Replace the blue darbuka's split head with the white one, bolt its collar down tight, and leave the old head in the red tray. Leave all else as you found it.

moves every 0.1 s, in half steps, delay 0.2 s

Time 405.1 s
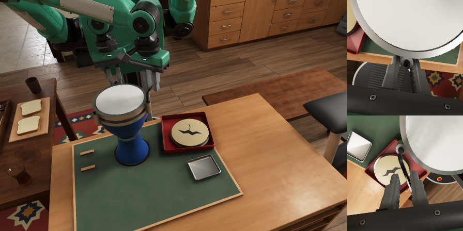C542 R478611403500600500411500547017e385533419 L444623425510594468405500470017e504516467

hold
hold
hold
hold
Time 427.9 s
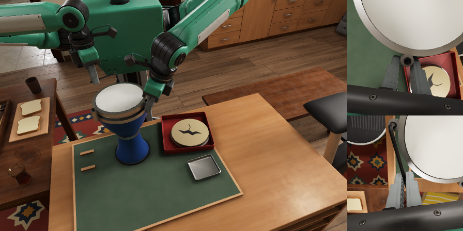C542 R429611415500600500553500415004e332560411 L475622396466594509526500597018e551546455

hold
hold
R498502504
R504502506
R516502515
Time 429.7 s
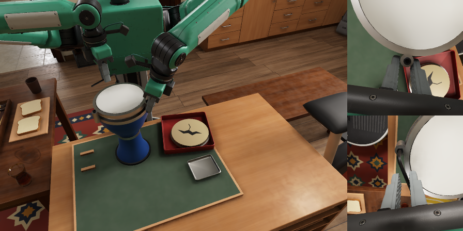C542 R437611419499600500556500417007e342557409 L475623396467594509526500597018e551546455

hold
hold
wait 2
R494500502
R494496500502502500500
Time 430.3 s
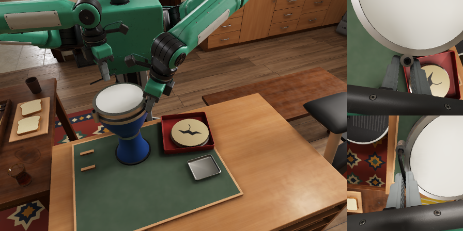C542 R437611419499600500558500419004e342557408 L475622396467594509526500597018e551546455

R496488500
R496482502500498498500
R496482502500482498500
R494486504500460500500e530494489
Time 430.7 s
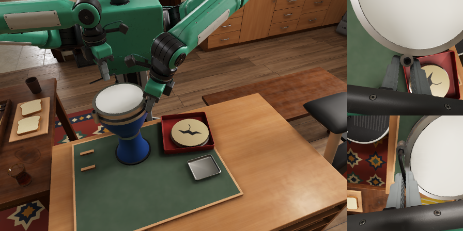C542 R437610419499600501559501420004e342557408 L475622396467594509526500597018e551546455

R494490502500438500500e534502485
R496496502500424500500e535512479
R500500498500434500500
R504496496500450500500
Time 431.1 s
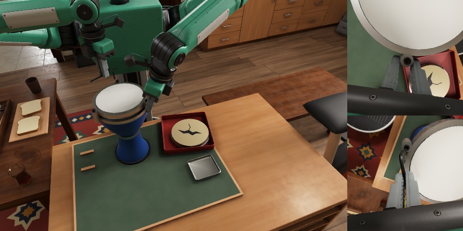C542 R437608419499600500583501444004e341558408 L475623397467594509526500596018e551546455

R514494490500460500500
R525494485500462500500
R533498483500462498500
R531502483498460498500e565500482
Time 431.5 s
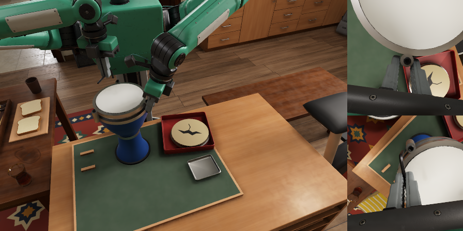C542 R440607417499600500598501478004e344562405 L475623396467594509526500596018e551546455

R520504489498460500500e557500484
R510504494498464500500e546502485
R502504498500478498500
hold
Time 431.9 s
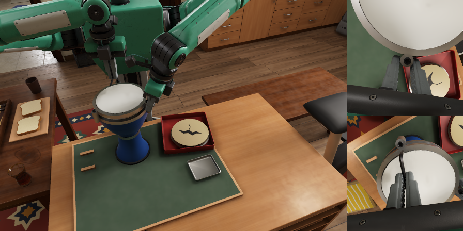C542 R446607414499600500600501507004e351564402 L475623396467594509526500596018e551546455

hold
R496500502500500500500
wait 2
R498502504500498502500
R498504508502494504500
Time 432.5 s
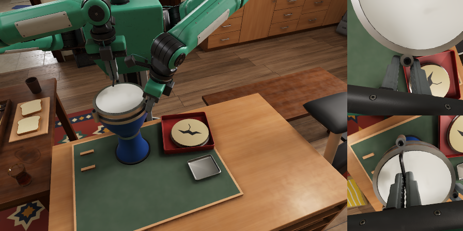C542 R446607414500600500599500514004e351565401 L475623396467594509526500596018e551546455

R498506510504490506500
R498508512504488508500
R498506512502490506500
R498506510502492504500
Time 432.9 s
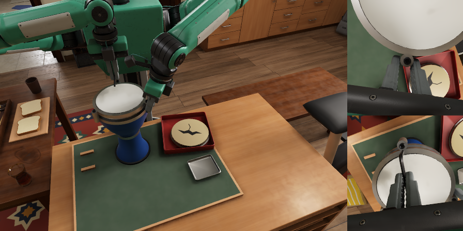C542 R446608415496600502598504519004e353565400 L475623396467594509526500596018e551546455

hold
R496506502
R496506500
R496508502
